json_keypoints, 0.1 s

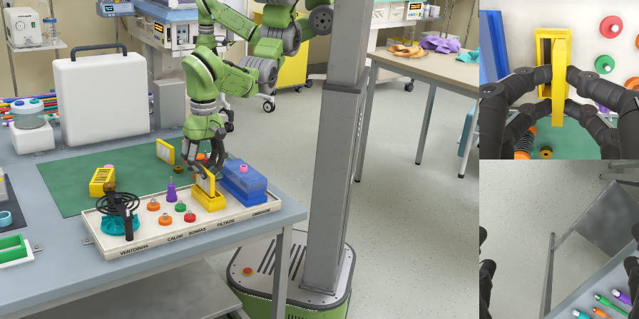R 443 -194 117, 0 0 -100, 1 100 0, 126, tips 18 -74 147, 18 74 147, -18 74 147, -18 -74 147. L 129 584 107, -2 0 -100, 65 76 -2, 5, tips 18 10 145, 18 -11 146, -18 -11 145, -18 10 145. Base. Camera -283 1585 650, 28 -86 -43, -95 -32 3
{"right": {"points": [443.1, -193.5, 237.4, 442.0, -266.6, 117.4, 443.2, -120.5, 117.4], "thumb": [18.4, -73.8, 146.7], "index": [18.4, 73.6, 146.7], "middle": [-18.4, 73.6, 146.7], "ring": [-18.4, -73.6, 146.7]}, "left": {"points": [131.4, 584.2, 227.3, 136.9, 593.0, 107.1, 120.8, 574.3, 107.5], "thumb": [18.2, 10.0, 145.0], "index": [18.4, -10.7, 145.7], "middle": [-18.4, -11.0, 145.4], "ring": [-18.4, 9.7, 145.4]}, "base": [0.0, 0.0, 0.000]}

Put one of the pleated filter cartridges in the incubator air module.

{"right": {"points": [443.0, -193.6, 237.5, 441.9, -266.6, 117.5, 443.1, -120.5, 117.5]}, "left": {"points": [131.2, 584.0, 221.5, 135.1, 591.1, 101.4, 122.3, 575.8, 101.7], "thumb": [18.2, -23.0, 122.1], "index": [18.4, 36.5, 106.3], "middle": [-18.4, 35.9, 107.0], "ring": [-18.4, -36.6, 107.0]}}
